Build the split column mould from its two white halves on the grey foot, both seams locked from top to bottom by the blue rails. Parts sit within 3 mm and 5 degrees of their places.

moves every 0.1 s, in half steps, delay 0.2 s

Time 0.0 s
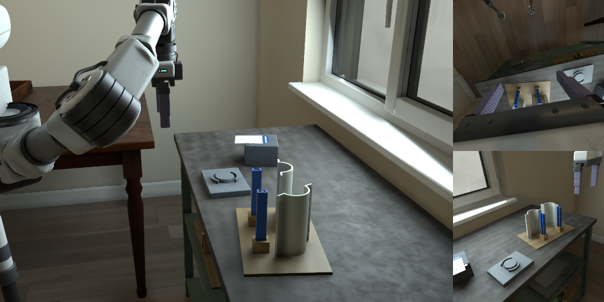C521 R465576501500600500481500598110e454547416

hold
B503503500
B511511500
B520521500
B526526500
B524524501
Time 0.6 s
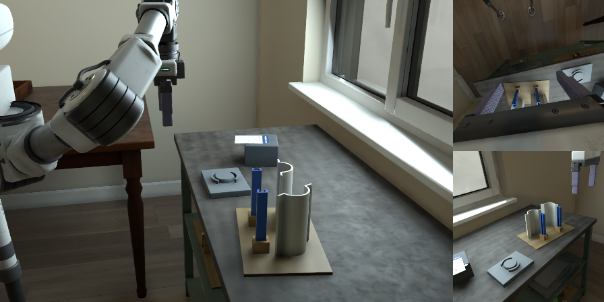C521 R468576506500600500481500598110e457547421

B516516500
hold
hold
hold
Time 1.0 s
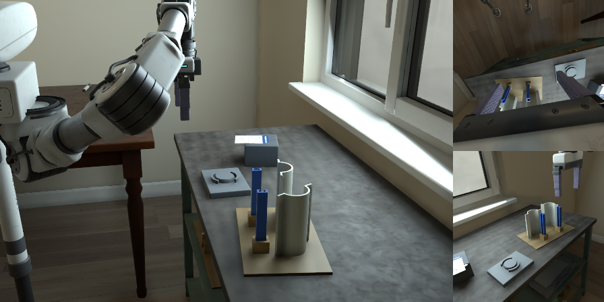C521 R474577515500600500481500598110e463547430

hold
hold
hold
R511504500500502500460
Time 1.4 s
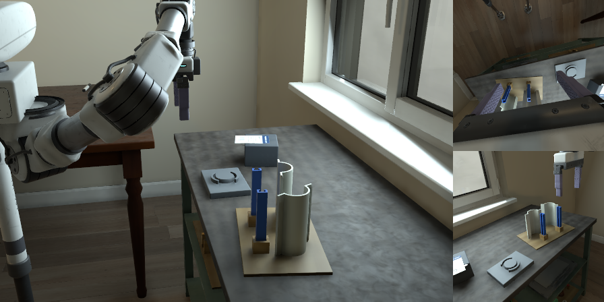C521 R473576514500600500481500598110e463547429

R527510501500506500460
R550518503500524500460
R571526504500544500500
R589534504500566500460
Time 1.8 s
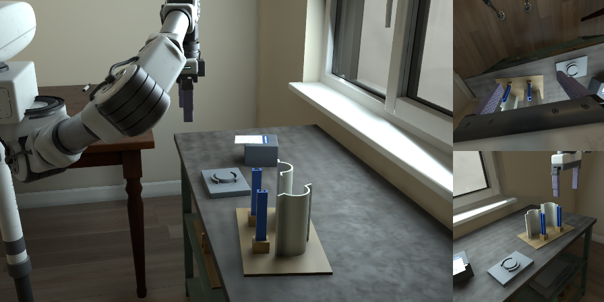C521 R479578515500600500489500599105e464548430

R601538504501584499460e517506516
R605538503500592497460e523510522
R603538504500592497462e529520525
R603538504500592500500e533524532
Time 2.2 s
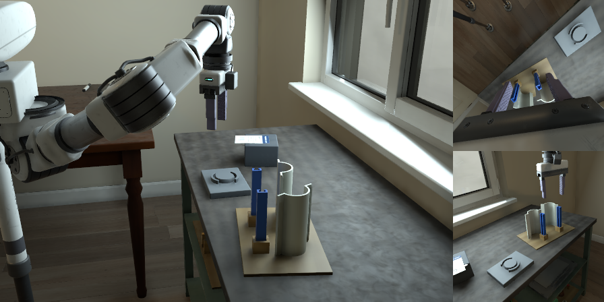C521 R499586515499600500544500590069e467548434

R605540505501594499500e531518534
R605540505500594497500
R602538503500590497500
R595534504500576497500
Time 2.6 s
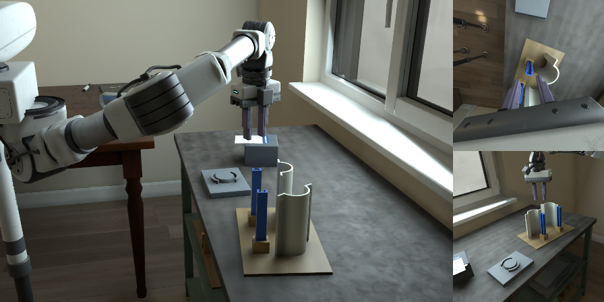C521 R521594516499600500591501542032e474551442

R585530503501558499500
R561522502501532499500
R537514502499514499500
R517506502
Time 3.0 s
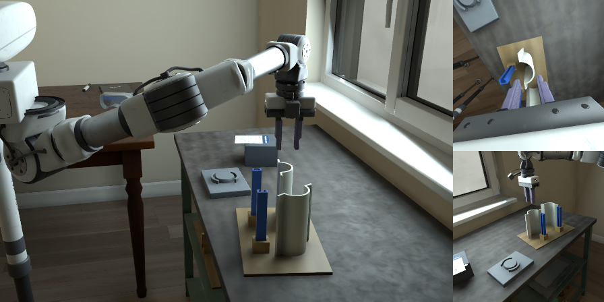C521 R539601517500600500600500500032e479554450

hold
hold
hold
R500500500
R500502500
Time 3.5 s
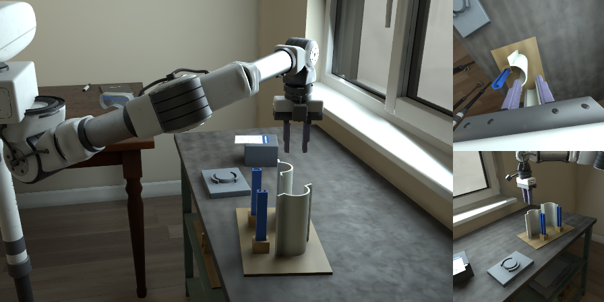C521 R541601517500600499600500498032e480555452

R497512500
R493526499501500501500
R491546497
R492564500501502499500
R494576500
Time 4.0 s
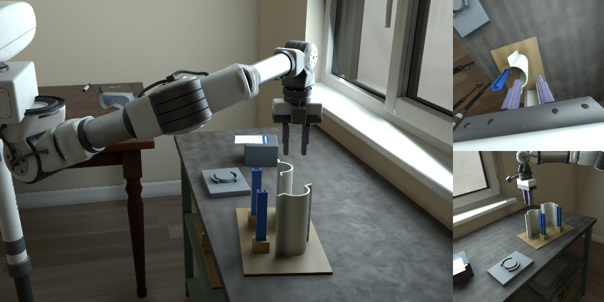C521 R540605517500600500600500498032e480557450

R497574500
R500558500
R499538501
R500516500
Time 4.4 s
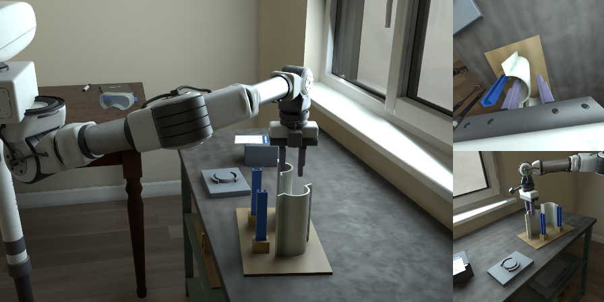C521 R539621517500600500600500497032e481563447

R500504500
R500500500
hold
R500500500501500501468
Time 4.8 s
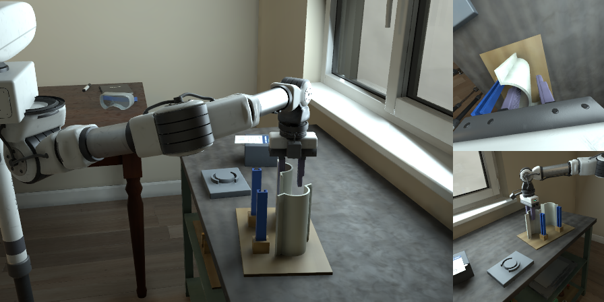C521 R539624517501600500600499497032e481564447

hold
hold
hold
hold
hold
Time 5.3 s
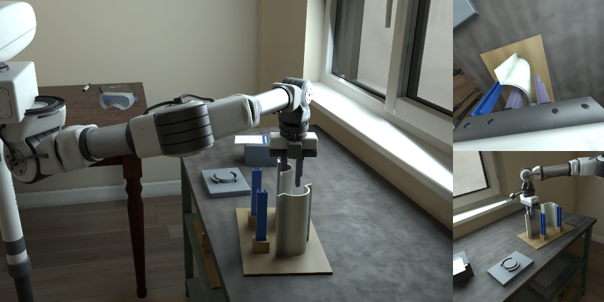C521 R539624517500600501600500497008e481565447

R500498500
R500488500
R500476506500502500500
R501462525500512500500
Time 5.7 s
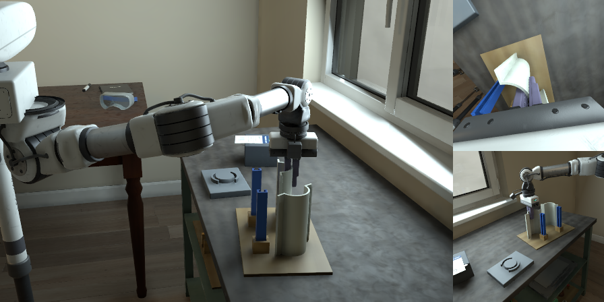C521 R539623517500600501600500497005e481564447

R500454547499526499500
R492456561499552499500
R482468566500576500500
R471478560500586500500e507492534
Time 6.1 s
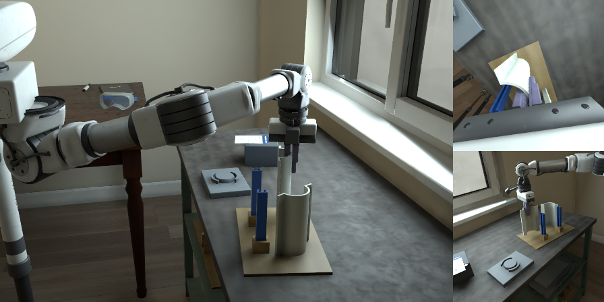C521 R538615526500600500597500477005e482559454

R461484554500588500500
R452490548500590500500e503498517
R449492545500590500500e503500514
R446496545501590501500e503500514
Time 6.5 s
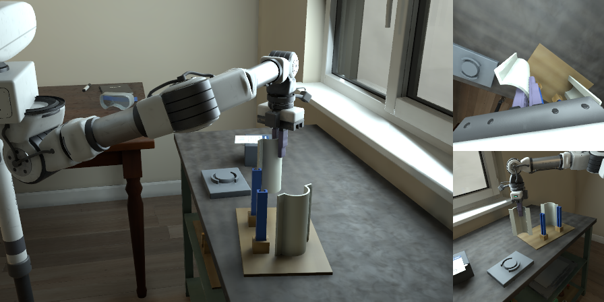C521 R531611537501600500563499423005e483557460

R445494544501590501500e505500518
R445496544500590500500e502496518
R445498544500590500500e506504522
R446498545500590503500e505500527
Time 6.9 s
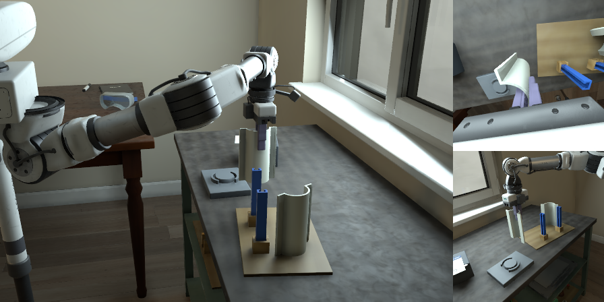C521 R520610546500600500511500401005e484557463

R448500544500588503500e506504528
R448498547500588500500e507504531
R448500547500590500500e501494534
R449502548500590503500e495480537
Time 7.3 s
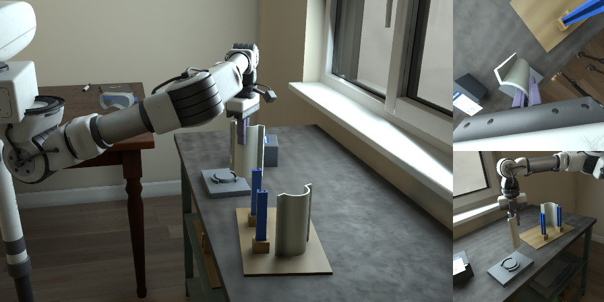C521 R507610557500600499441499419005e485557470

R448502550500586503500e493474540
R446500554500570500500e493476543
R448502552500550500500
R460502539500528500500
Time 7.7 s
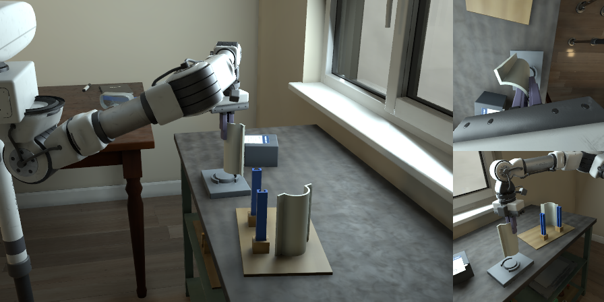C521 R496610568499600500406499467005e484553478

R477502522
R489500512
hold
hold
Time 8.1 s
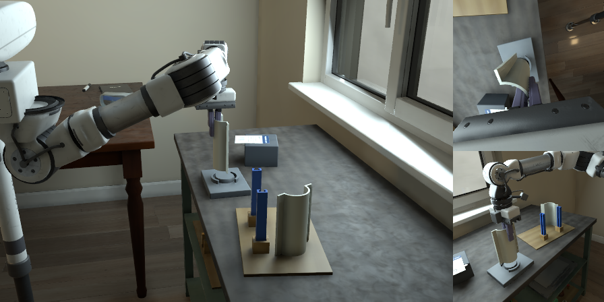C521 R490611574499600500402499479005e483551484

hold
R500510500501500499500
R501520499
R501528499
R501532499500500497500
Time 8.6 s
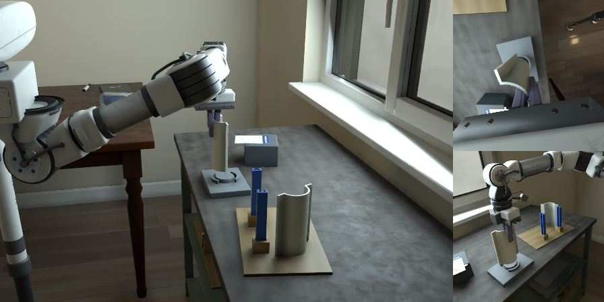C521 R490613574499600500402499478005e484552484

R501530499
R500526500
R500522500
R500518500
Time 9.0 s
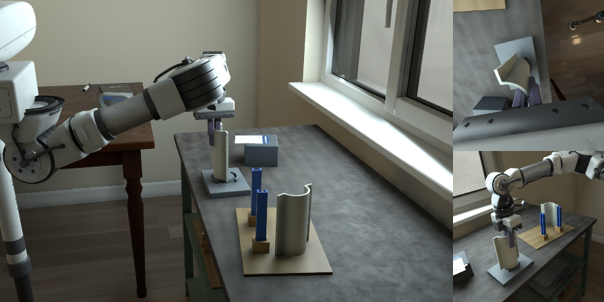C521 R491619574500600500402500479005e485554484

R500510500
hold
hold
R500506500501500501527
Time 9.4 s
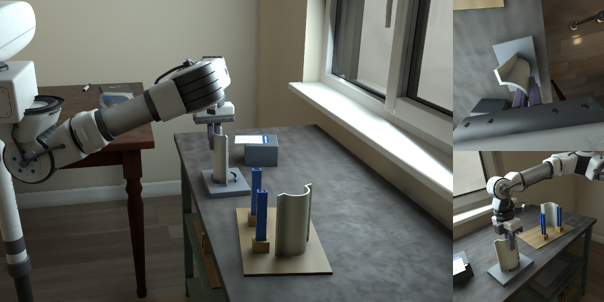C521 R490621574501600500402501479005e485555484

hold
hold
hold
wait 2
R500498500500500500500
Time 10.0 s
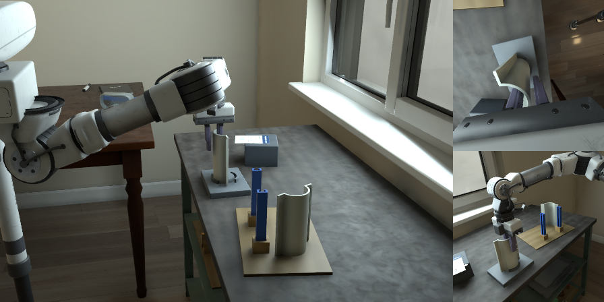C521 R490622574500600500402500479032e485555484

R500498500
R500492500
R500482500
R500462500
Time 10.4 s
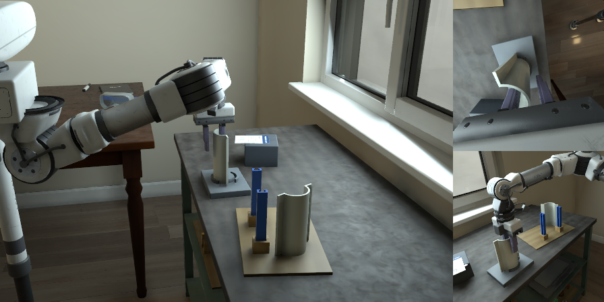C521 R490621574500600500402500479032e485555484

R500440500e493486499
R504428493e500500494
R512430481500498500500e501500484
R524444457500488500500e499494463
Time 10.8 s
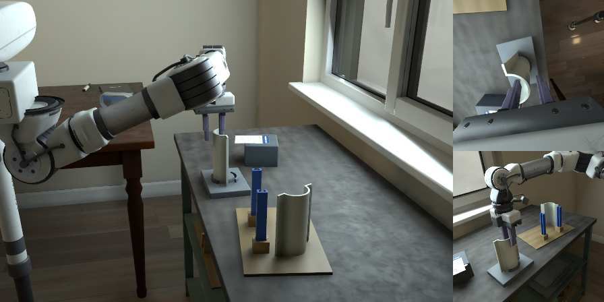C521 R491610573500600500402500478032e484553483

R539462427500468500500
R552480404499450501500
R558494395499434501500
R558502395500424500500
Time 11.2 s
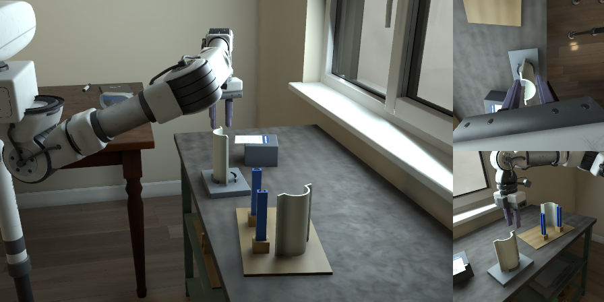C521 R498601559500600500409500458032e484553470

R558504392499420499500
R558506392499420499500e485526420
R559508394499420499500
R559510394500420500500
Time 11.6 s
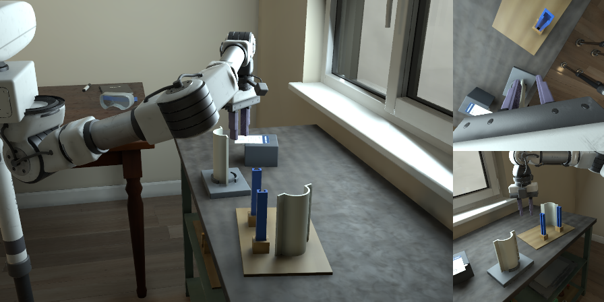C521 R511601536500600500446500416032e482560452

R558510392500420500500
R558508392499420499500e474518440
R558508392499420499500e467492447
R558506392499422499500e467492453
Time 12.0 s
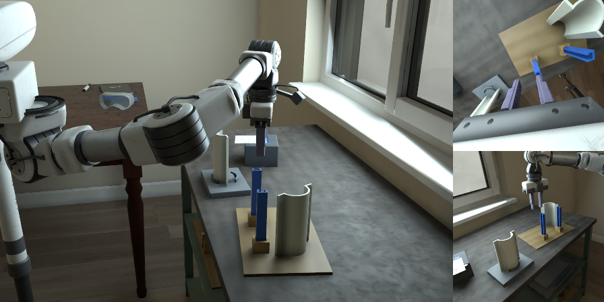C521 R523603513500600501502501400032e477566438

R556506391499426499500
R552506398500438500500
R545506411500460500500
R536504432499480499500
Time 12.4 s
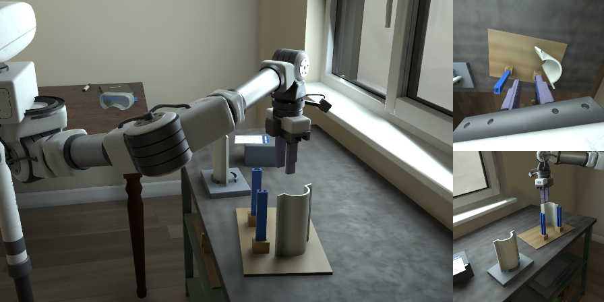C521 R535605490500600501552501414032e472567429

R523502455499492499500
R512500478
R505500491
hold
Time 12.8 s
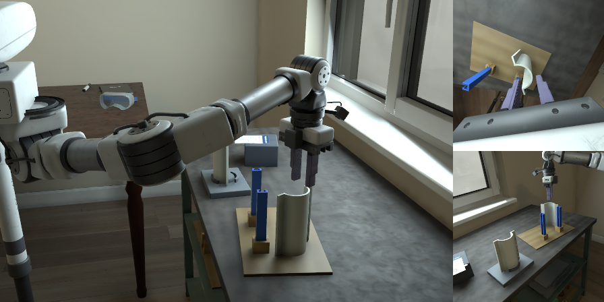C521 R540605480500600501559500420032e470568426

hold
hold
R500510500
R501522501
R501542501
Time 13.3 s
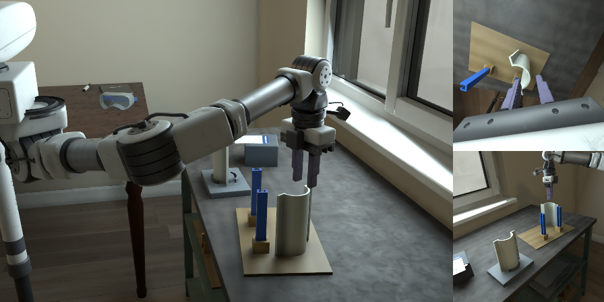C521 R541606479500600500559500420032e470568426

R501556501
R503564500
R501562501
R499548501
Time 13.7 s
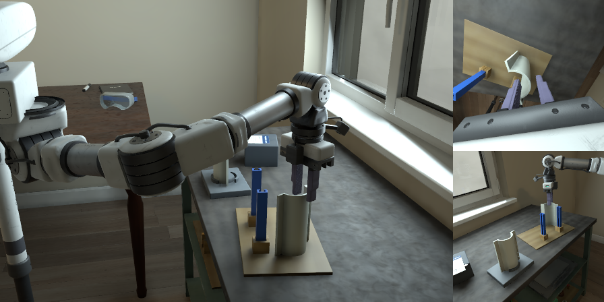C521 R541617479500600500559500419032e471574425

R500528500
R499512499
R500504500
hold
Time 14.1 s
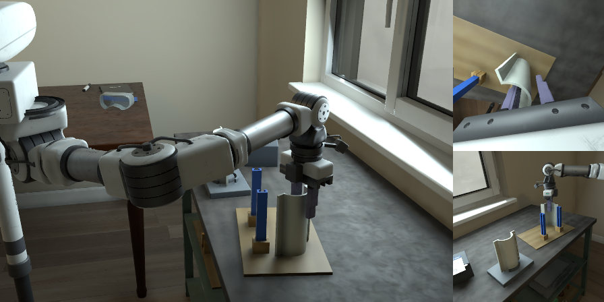C521 R541624479500600500559500419032e470577424

hold
R500500500499500501468
hold
hold
hold
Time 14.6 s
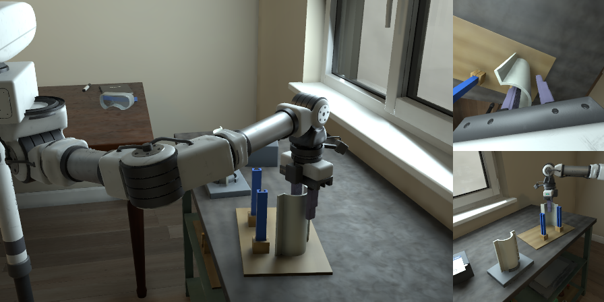C521 R541624479500600500559500419032e471577424

hold
hold
hold
hold
hold
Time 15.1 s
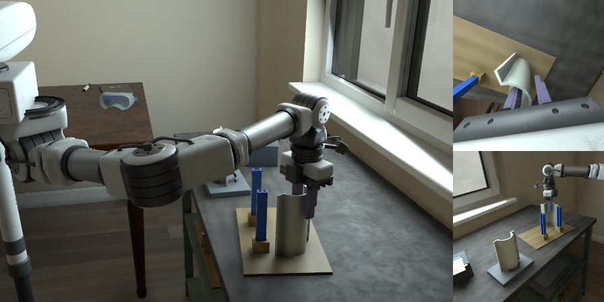C521 R541624479500600500559500419012e471577424

hold
R500498500
R500490500
R500478506
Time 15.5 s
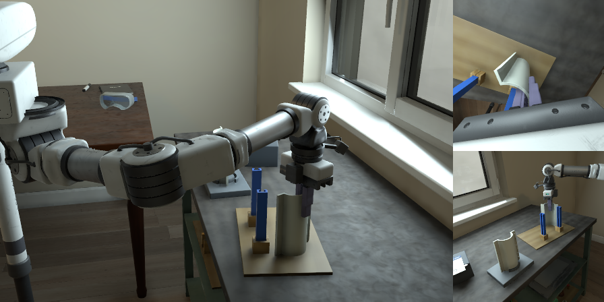C521 R541624479500600500559500419005e471577424

R502472527500498500500
R504468551500494500500
R508470579500484500500
R509472602501474499500
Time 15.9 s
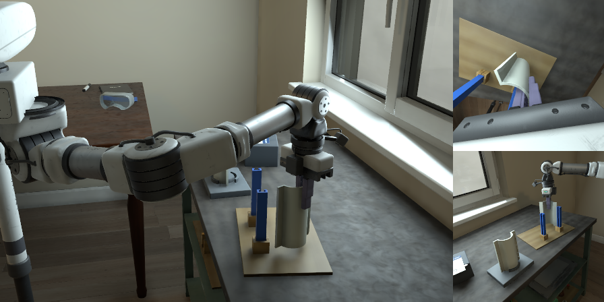C521 R542619485500600500561500421005e473574428

R502476615501464499500
R492480616500458500500
R482484615500454500500
R477486615501454499500
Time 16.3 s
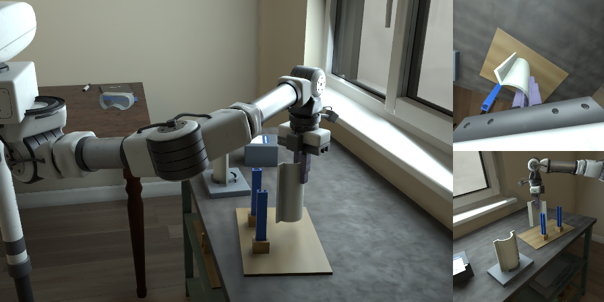C521 R542613508500600500578500438005e481571443

R468488616501456499500
R462490613500456500500
R455492609500456500500
R449494606500456500500
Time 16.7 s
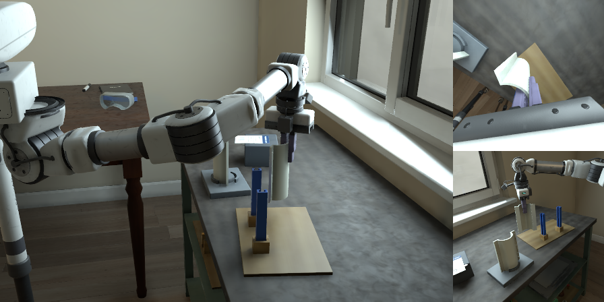C521 R536611532500600500595500467005e487570458

R445496605501456499500e512506566
R441500604501456499500
R438502601501458501500
R436502597501462501500
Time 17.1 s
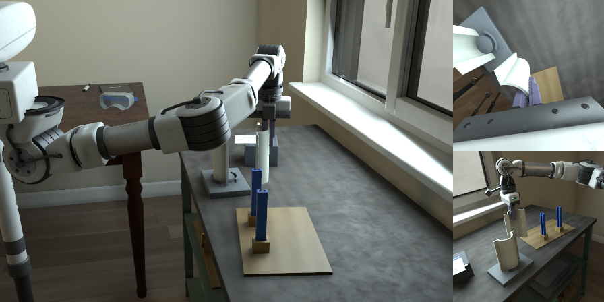C521 R524610555501600500600499500005e489570473

R442502585500476500500
R451502569500488500500
R469500548
R482500527
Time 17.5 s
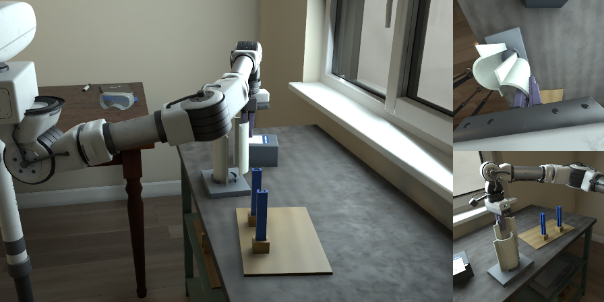C521 R512611573500600500598500519005e489570487

R490500513
hold
hold
hold
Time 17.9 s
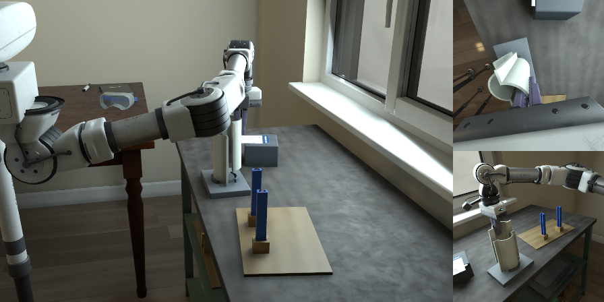C521 R509611577500600501598500520005e489570491

R500500500
hold
R492508500500498500500
R486516500499496501500
R484526499
R484532499497498500500
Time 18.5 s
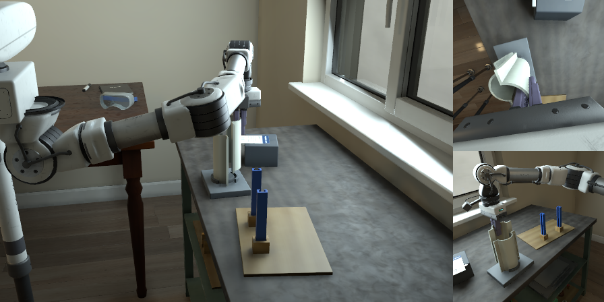C521 R508612577500600501598500521005e489571490

R490532499
R496526499
R499522499
R500518500
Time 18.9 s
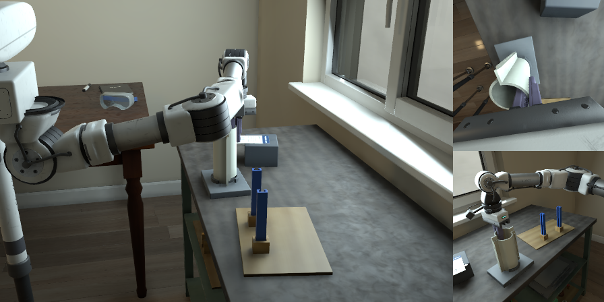C521 R505618577500600499598500522005e490573490

R499512501
hold
hold
R500506500499498501537
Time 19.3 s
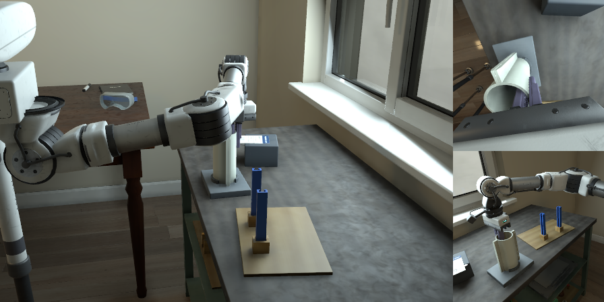C521 R505621577500600499598500522005e490574489

hold
R499506501500500500500
hold
hold
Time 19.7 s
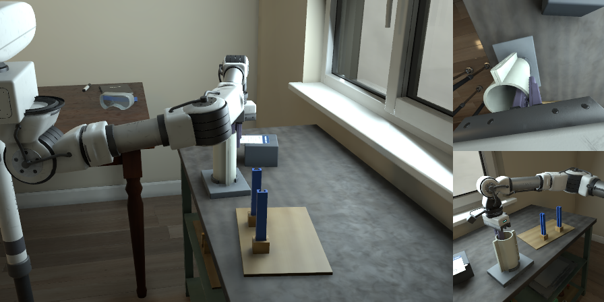C521 R506621577500600500598500522005e490574489

R500500500
hold
hold
R500494500
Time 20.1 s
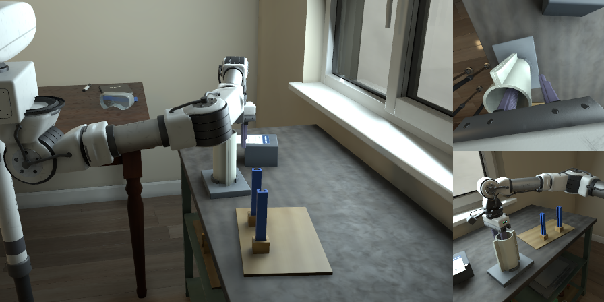C521 R505622577500600499598500522042e490575489

R500482500
R500462500
R500440500
R500424494
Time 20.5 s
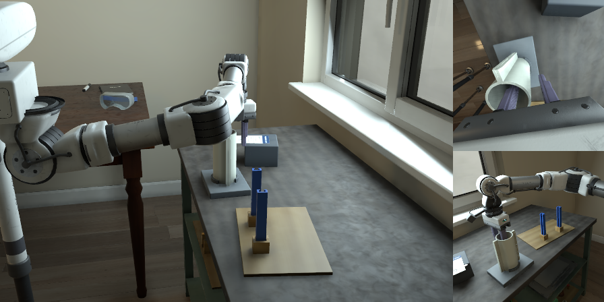C521 R505618577500600499598500522042e490573490

R502416483
R506424456500504500500
R509442423500508500500
R515468396500510500500e493474405
